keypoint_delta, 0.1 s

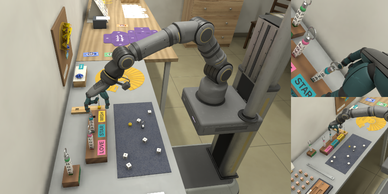R -155 528 617, 0 100 0, -95 0 -32, 39, tips 13 4 105, 14 75 105, 5 36 62. Camera 665, 3 60 80, 100 -5 0

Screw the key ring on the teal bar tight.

R515501506505499501496499498t500500500i499500500m500500499
